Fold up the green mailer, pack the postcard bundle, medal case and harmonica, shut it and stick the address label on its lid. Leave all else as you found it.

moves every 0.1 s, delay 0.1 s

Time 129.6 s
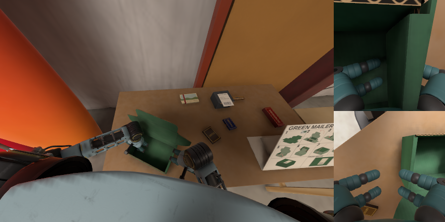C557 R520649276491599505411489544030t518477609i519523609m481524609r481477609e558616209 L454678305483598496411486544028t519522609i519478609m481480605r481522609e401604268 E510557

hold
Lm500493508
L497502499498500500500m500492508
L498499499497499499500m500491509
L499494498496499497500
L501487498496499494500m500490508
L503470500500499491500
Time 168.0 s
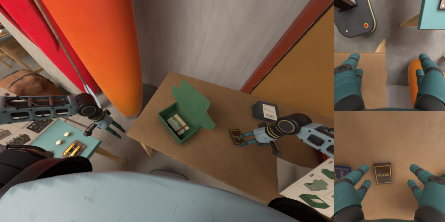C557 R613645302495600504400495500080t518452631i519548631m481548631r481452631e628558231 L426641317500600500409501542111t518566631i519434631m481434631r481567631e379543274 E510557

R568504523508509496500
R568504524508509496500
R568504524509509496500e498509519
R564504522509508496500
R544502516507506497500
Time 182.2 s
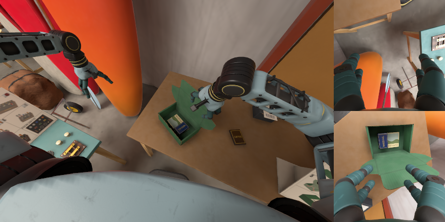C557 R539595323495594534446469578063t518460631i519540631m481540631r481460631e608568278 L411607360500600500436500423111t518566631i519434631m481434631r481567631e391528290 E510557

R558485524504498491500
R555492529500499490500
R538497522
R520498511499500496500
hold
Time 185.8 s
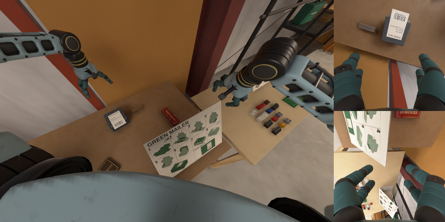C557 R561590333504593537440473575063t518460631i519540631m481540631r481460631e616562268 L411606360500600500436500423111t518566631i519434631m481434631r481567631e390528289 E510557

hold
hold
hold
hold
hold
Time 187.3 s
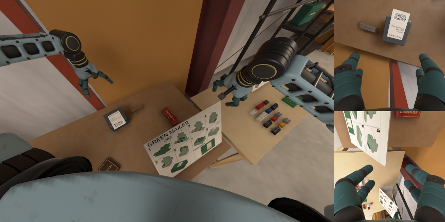C557 R561590333505593537440473575063t518460631i519540631m481540631r481460631e617562269 L411607360500600500436500423111t518566631i519434631m481434631r481567631e389533289 E510557

Le494524500
Le495522499
hold
hold
hold
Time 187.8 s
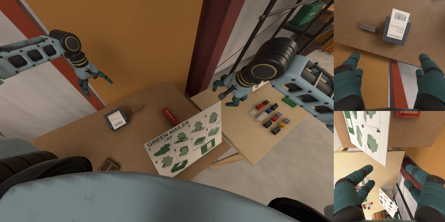C557 R561590333505593537440473575063t518460631i519540631m481540631r481460631e617562269 L411607360500600500436500423111t518566631i519434631m481434631r481567631e386543288 E510557

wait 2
L499499498500499500500
L492497498501497501500
L481496496501492503500
L468494493502487504500
L457494489502481505500
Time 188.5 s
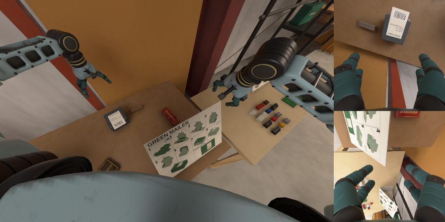C557 R561590333505593537440473575063t518460631i519540631m481540631r481460631e617562269 L408606360499600500438500421111t518566631i519434631m481434631r481567631e385543287 E510557

L448495484502476505500e489504479
L443498479502471505500e488506474
L441504474502468505500e488513471
L444512470501465503500e488521471
L452524467500463500500e491528472
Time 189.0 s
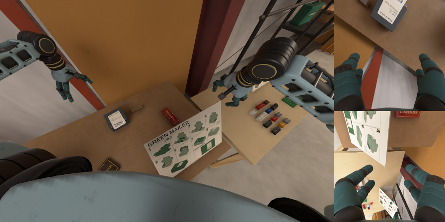C557 R561590333505593537440473575063t518460631i519540631m481540631r481460631e617562269 L386605354492600502471500404111t518566631i519434631m481434631r481567631e380547276 E510557

Re499501500 L464535468499462497500e494536477
L481547472498462495500e499544483
L503554482497465493500e506551494
L525559493495470492500e513553505
L546557505495475491500e519552516
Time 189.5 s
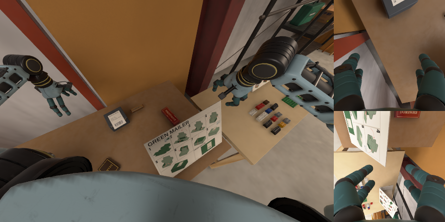C557 R561589333505593537440473575063t518460631i519540631m481540631r481460631e617562269 L372621342498600497526498403111t518566631i519434631m481434631r481567631e378563267 E510557

L564551517495480492500e526550525
L577540527496485494500e532544534
L586527535498490496500e536536541
L590513539500494499500e539526545
L589500540502497501500e540516546
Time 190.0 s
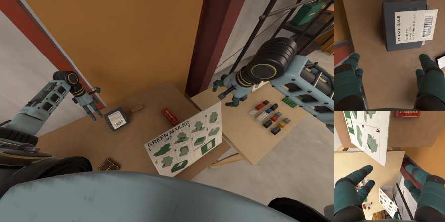C557 R561590333505593537440473576063t518460631i519540631m481540631r481460631e617562269 L399642349510599490553486416111t518566631i519434631m481434631r481567631e389584278 E510557

L584490539504499503500e539507545
L576483535505500505500e537500541
L565479530506501505500e533496536
L554478525506501505500e528492530
L541480519506501504500e523493523
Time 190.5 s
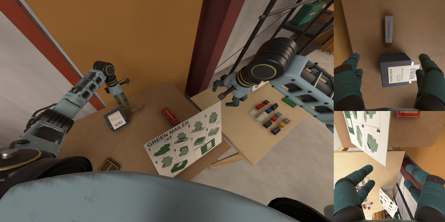C557 R561590333505593537440473576063t518460631i519540631m481540631r481460631e617562269 L433639365505600494555492417111t518566631i519434631m481434631r481567631e405587296 E510557

L529484513505501504500e517493517
L517489507e510495510
hold
hold
hold
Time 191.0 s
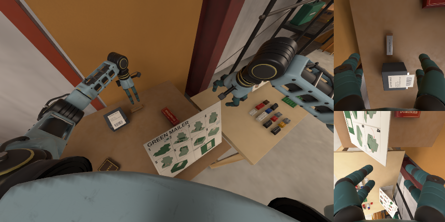C557 R561590333505593537440473576063t518460631i519540631m481540631r481460631e617562269 L445633372500600500554500416111t518566631i519434631m481434631r481567631e411584303 E510557

hold
hold
L500506499t500492500i500509500m500509500r500491500
L500513499t500488500i500512500m500512500r500487500
L500518499t500489500i500512500m500511500
L501519499t500489500i500511500m500511500r500489500
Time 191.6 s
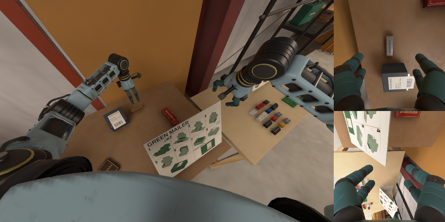C557 R561590333505593537440473575063t518460631i519540631m481540631r481460631e617562269 L445636372500600500554500416098t518557631i519443631m481442632r481557631e412585303 E510557

L501519498t500489500i500511500m500511500r500489500
L500519498t500489500i500511500m500511500r500488500
L500519498t500489500i500511500m500510500r500489500
L500519499501499500500t500489500i500511500m500510500r500489500
L500519499t500496500i500510500m500511500r500490500
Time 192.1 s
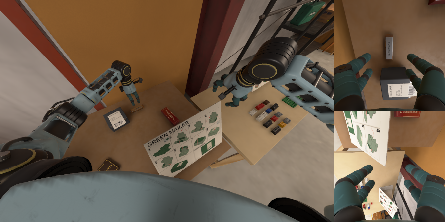C557 R561590333505593537440473575063t518460631i519540631m481540631r481460631e617562269 L445644372500600500554500416066t518541631i519458631m481457632r481542631e413587302 E510557

L501519499t500495500i500505500m500504500r500495500
L500519499i500504500m500504500r500496500
L500519499t500497499i500504499m500504499r500496499
L500519498t500493499i500512498m500512498r500488498
L501519498t500497499i500503499m500503499r500497499
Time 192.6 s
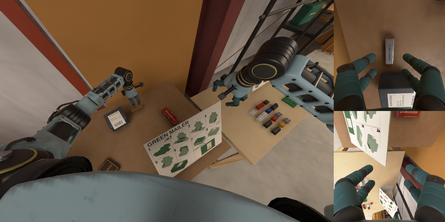C557 R561590333505593537440473575063t518460631i519540631m481540631r481460631e617562269 L445653372500600500555500417051t519534631i519467631m481466631r481533631e415590301 E510557

L500519498t500501500i500498500m500499500r500502500
L500518499i500495501r500505501
L500518499
L501519499
L500521499
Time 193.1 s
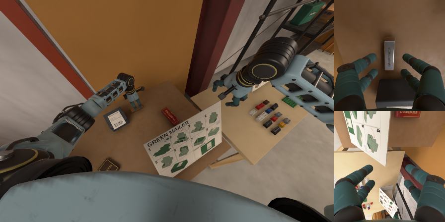C557 R561590333505593537440473575063t518460631i519540631m481540631r481460631e617562269 L446661372500600500555500416050t519533631i519467631m481467631r481533631e418592301 E510557

L500523499
L500524499
L500523498
L500516498
hold
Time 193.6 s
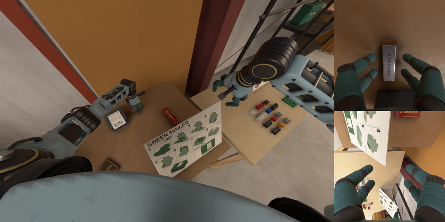C557 R561590333505593537440473575063t518460631i519540631m481540631r481460631e617562269 L446672372500600500555500417050t519533631i519467631m481467631r481533631e423594301 E510557

hold
hold
L500499499
Lt500494500i500506500m500506500r500494500
Lt500488500i500512500m500512500r500488500
Lt500488500i500512500m500512500r500488500
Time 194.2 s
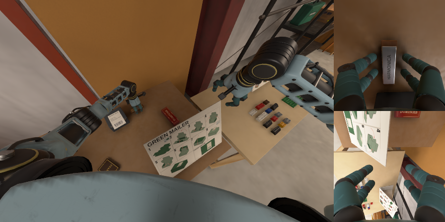C557 R561590333505593537440473575063t518460631i519540631m481540631r481460631e617562269 L446673371500600500555500417045t519531631i519469631m481469631r481531631e423595301 E510557

Lt500488500i500512500m500512500r500488500
Lt500499500i500503499m500503499r500497499
Lt500495498i500510497m500510497r500490497
Lt500489496i500519493m500518493r500482493
Lt500484494i500523490m500523491r500477490
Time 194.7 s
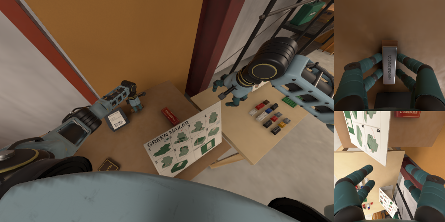C557 R561590333505593537440473575063t518460631i519540631m481540631r481460631e617562269 L446673371500600500555500417024t519520630i519480631m481480630r481520631e423595301 E510557

L500498499i500522491
L500492499t500486495
L500485499
L500477499
L500470499
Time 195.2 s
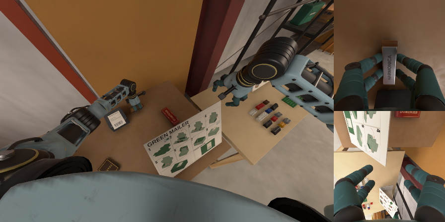C557 R561590333505593537440473575063t518460631i519540631m481540631r481460631e617562269 L446670371500600500555500417022t519519630i519481630m481481630r481519630e422594301 E510557

L500462499
L500459499e486488502
L500469499
hold
hold
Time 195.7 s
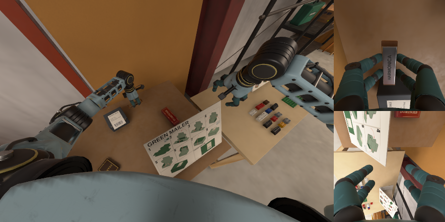C557 R561590333505593537440473575063t518460631i519540631m481540631r481460631e617562269 L446656372500600501555501416022t519519630i519481630m481481630r481519630e416591301 E510557

hold
hold
L502476493503508499500
L505453487506517500500
L507435483508524500500
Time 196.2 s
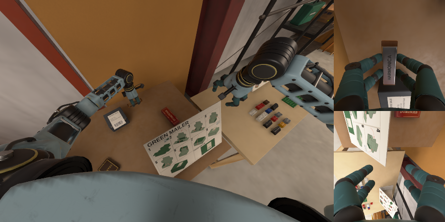C557 R561590333505593537440473576063t518460631i519540631m481540631r481460631e617562268 L446652371500600502551502414022t519519630i519481630m481481630r481519630e415590300 E510557

L507432481508526501500
L507431482508527502500
L508432482508527502500
L508432483509526503500
L508431482509526504500
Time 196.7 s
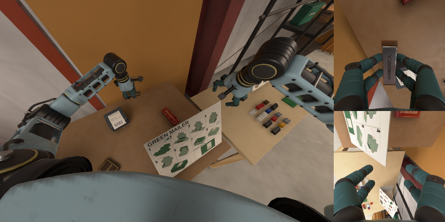C557 R561590333505593537440473576063t518460631i519540631m481540631r481460631e617562269 L450623364501599516515515402022t519519630i519481630m481481630r481519630e402583297 E510557

L508431482509526505500e489476504
L508430482508526505500e491474506
L508431483508526506500e492467508
L508431483509526507500e492462508
L507431482509525508500e494459508
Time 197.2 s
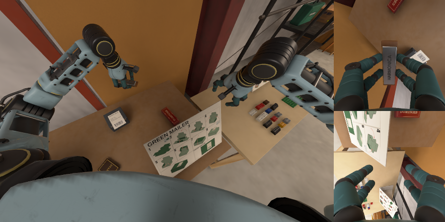C557 R561590333505593537440473576063t518460631i519540631m481540631r481460631e617562269 L453593357503596529476529407022t519519630i519481630m481481630r481519630e397573298 E510557

L507435482508524507500e495460506
L505453487506517505500e498472504
Le499485502
hold
hold
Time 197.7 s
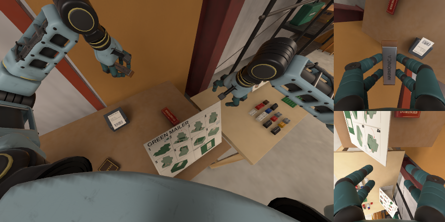C557 R561590333505593537440473575063t518460631i519540631m481540631r481460631e617562269 L455573353504593537450534420022t519519630i519481630m481481630r481519630e394559300 E510557

hold
hold
B497502500
B492504501
B486508502
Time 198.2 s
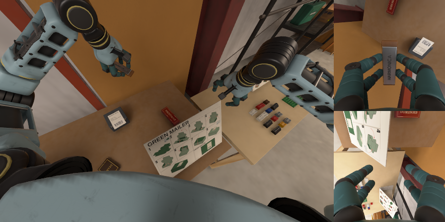C557 R561590333505593537440473576063t518460631i519540631m481540631r481460631e616562269 L455572352504593537450534420022t519519630i519481630m481481630r481519630e394558299 E510557

B481511502
B475515502
B469517503
B464520504
B460523505
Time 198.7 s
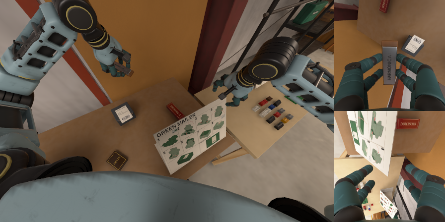C557 R561589333505593537440473576063t518460631i519540631m481540631r481460631e618562270 L455572352504593537450534420022t519519630i519481630m481481630r481519630e396558301 E510557

B456526505
B451528505
B447529506
B444531506
B442533507
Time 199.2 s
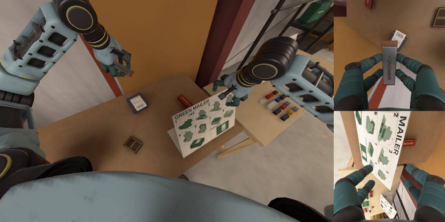C557 R561589333505593537440473576063t518460631i519540631m481540631r481460631e619562271 L455572352504593537450534420022t519519630i519481630m481481630r481519630e397558302 E510557

B439535507
B437536507
B436536507
B435536507
B435537507
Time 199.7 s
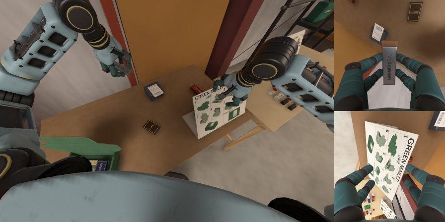C557 R561589333505593537440473575063t518460631i519540631m481540631r481460631e620562271 L455572352504593537450534420022t519519630i519481630m481481630r481519630e397558303 E510557

B435537507
B436536507
B437536507
B439535507
B441533506
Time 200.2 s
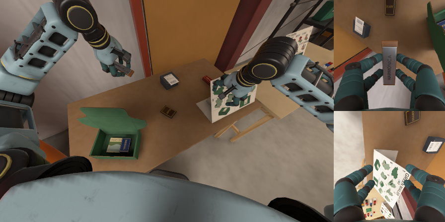C557 R561589333505593537440473575063t518460631i519540631m481540631r481460631e619562272 L455572353504593537450534420022t519519630i519481630m481481630r481519630e397558303 E510557

B444531506
B447530506
B451528506
B455526505
B459523504
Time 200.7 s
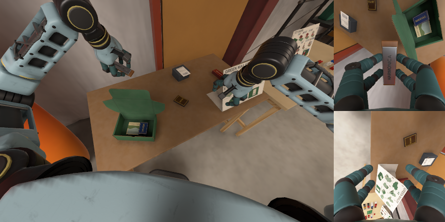C557 R561589334505593537440473575063t518460631i519540631m481540631r481460631e619562271 L455572353504593537450534420022t519519630i519481630m481481630r481519630e397558303 E510557

B464520504
B470517503
L502499499 B475515503
B480512502
B486508502
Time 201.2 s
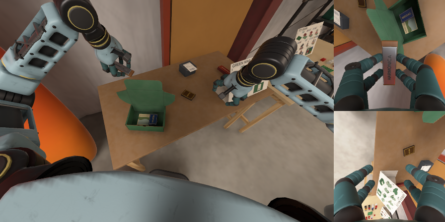C557 R561589334505593537440473575063t518460631i519540631m481540631r481460631e618562270 L455572353504593537450534420022t519519630i519481630m481481630r481519630e396558301 E510557

B492505501
hold
hold
hold
hold
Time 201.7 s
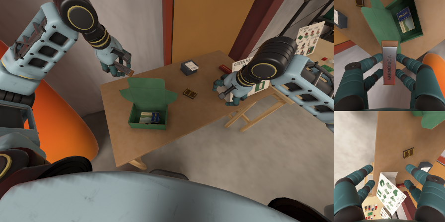C557 R561590333505593537440473576063t518460631i519540631m481540631r481460631e617562269 L455572353504593537450534420022t519519630i519481630m481481630r481519630e395558300 E510557

hold
hold
hold
hold
hold
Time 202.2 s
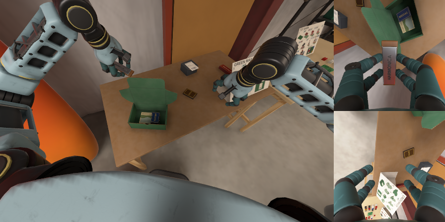C557 R561589333505593537440473575063t518460631i519540631m481540631r481460631e617562269 L455572352504593537450534420022t519519630i519481630m481481630r481519630e395558300 E510557

R500503499e500503501 L500502499e501503501
R500510498e500510500 L500509498e501510501
R500519498e500519500 L500519498e500519500
R500526499e500526500 L500527499m500522491r500479492e500526500
R500531499e500530500 L500531499e500529499
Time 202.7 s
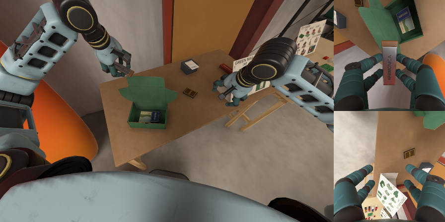C557 R561590333505593537440473575063t518460631i519540631m481540631r481460631e617561269 L455573352504593537450534420022t519519630i519481630m481481630r481519630e394557300 E510557

R500531499e500530500 L500531499e500530500
R500527499e500528500 L500527498e501528501
R500519498e499524502 L500519498e502524503
R500510498
hold
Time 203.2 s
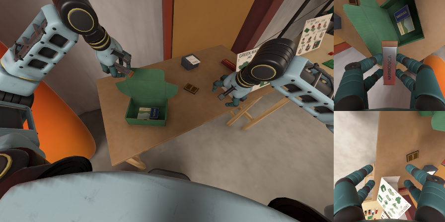C557 R561590333505593537440473575063t518460631i519540631m481540631r481460631e617561269 L455573352504593537450534420022t519519630i519481630m481481630r481519630e394557299 E510557

hold
hold
hold
L501522494495511503500
L502544490491522505500
L502562488489530507500
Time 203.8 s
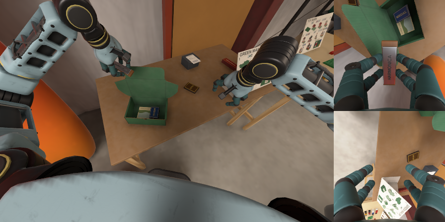C557 R561589333505593537440473575063t518460631i519540631m481540631r481460631e617562269 L455573352504593536448533421022t519519630i519481630m481481630r481519630e394558299 E510557

L502566490490532508500
L503568493491533508500
L504568495491534508500
L506568498491535508500
L507567501491537508500
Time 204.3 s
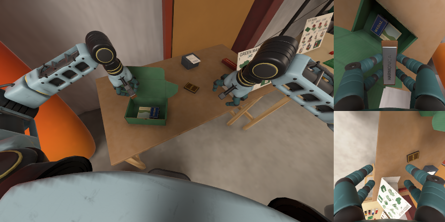C557 R561589333505593537440473575063t518460631i519540631m481540631r481460631e617562269 L457602348506598519414514451022t519519630i519481630m481481630r481519630e392566296 E510557

L509566506490539507500
L511562509489539506500
L509543508492529505500
hold
hold
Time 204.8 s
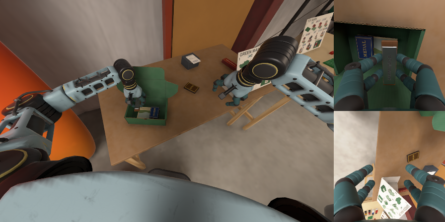C557 R561589333505593537440473576063t518460631i519540631m481540631r481460631e617562269 L460629350501600501400501502022t519519630i519481630m481481630r481519630e401575300 E510557

R500499498 L500499499
hold
L500502500
L500512501
L501524502500499500500
